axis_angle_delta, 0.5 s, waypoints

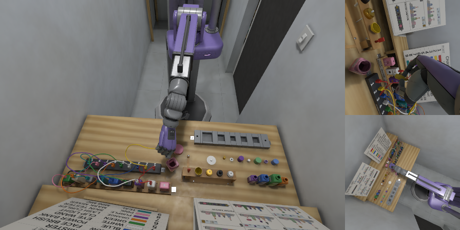R 746 -211 189, 9 -54 -84, 99 16 0, 0, tips 18 36 104, 19 58 103, 7 33 70, -8 29 64, -17 31 56. Base. Camera 1024 -173 891, -55 3 -83, 9 100 -2

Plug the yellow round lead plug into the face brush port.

position: 11.2 -1.1 -3.1; rotation: -0.99 -0.13 0.07 23.0; thumb: 0.1 0.8 -0.5; index: 0.2 -1.0 -0.6; middle: 0.0 0.0 0.1; ring: 0.0 0.0 -0.1; little: 0.1 0.0 0.1
base: 0.0 0.0 0.0
